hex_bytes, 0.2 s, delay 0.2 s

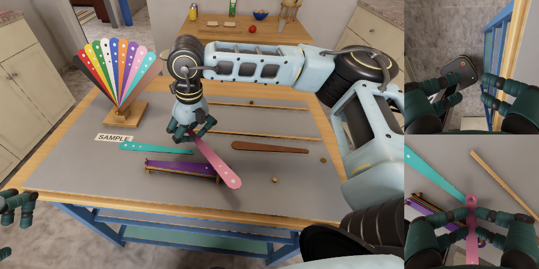R -26 379 338, 1 100 1, 83 -1 56, 6, tips 19 -11 109, 19 11 109, -19 13 109, -19 -13 109. L -339 370 84, 0 100 0, 13 0 99, 28, tips 19 22 109, 19 -22 109, -19 -22 109, -19 22 109. Head -24 48. Camera 459, 0 74 67, 100 0 0

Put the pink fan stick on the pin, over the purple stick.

8B067981A7F97F4496FFF800800800800800800800800800800800800800800800800800800BF2800800800800800800800800800800800800800800
